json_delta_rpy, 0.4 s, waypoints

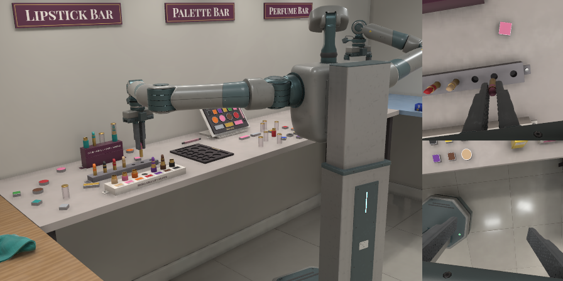R 381 -475 308, 0 0 -100, 0 -100 0, 128. L 513 648 98, 0 0 -100, 26 -97 0, 13. Base. Camera -1314 1193 622, 87 -42 -26, -45 -89 -3

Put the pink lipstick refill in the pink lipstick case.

{"right": {"position": {"x": -0.4, "y": 0.0, "z": 0.1}, "rotation": {"roll": 0.0, "pitch": -0.1, "yaw": 0.0}}, "left": {"position": {"x": -74.7, "y": 51.1, "z": 48.2}, "rotation": {"roll": 0.0, "pitch": 0.1, "yaw": 0.0}, "grip": 0.00}, "base": {"forward": 0.0, "left": -0.1, "turn_left": 0.0}}
